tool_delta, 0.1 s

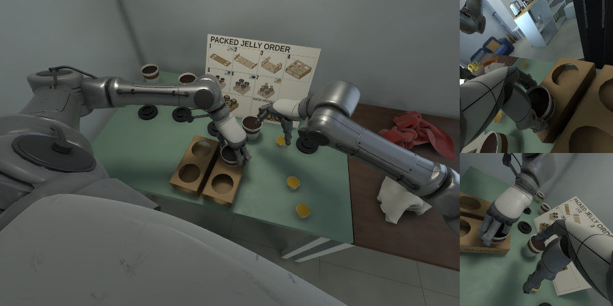R 139 513 414, -7 100 4, -67 -7 74, 103, tips 9 -9 133, 26 110 136, 7 112 136, -11 44 71. L 5 587 373, 1 100 1, -72 0 69, 71, tips 11 -7 134, 26 -93 136, 7 -95 136, -11 -47 60. Base. Head 28 57. Camera 667, 0 84 54, 100 0 0

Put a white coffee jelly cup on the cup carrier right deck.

R493532512502498518489t501505500i500498500m500496500r500500500 L499500487500500500510t499506500i500493500m500494500r500502504 B500500500
